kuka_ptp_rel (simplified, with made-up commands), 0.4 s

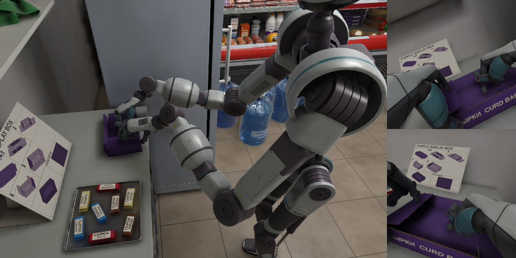R joints 37 14 -7 78 53 -67 -14, 777 -150 17, -5 45 -89, 92 36 13, 0, tips 50 100 104, 29 68 154, 8 43 95. L joints 34 10 -46 101 -24 -77 70, 708 -46 61, 41 -7 -91, -87 -33 -36, 55, tips 21 -6 153, 21 -108 155, 8 -54 93. Torso joints 556. Base. Camera 276 881 948, 12 -75 -65, -99 -15 -1

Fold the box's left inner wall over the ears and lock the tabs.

R: PTP_REL {A1 0.08, A2 -0.02, A3 -0.03, A4 0.02, A5 -0.06, A6 -0.02, A7 0.06}
R: SET_index({index_x 1.0, index_y 3.3, index_z 1.6})
L: PTP_REL {A1 2.61, A2 -2.14, A3 2.41, A4 -2.73, A5 8.15, A6 -5.95, A7 -5.49}
L: GRIP(50.4)
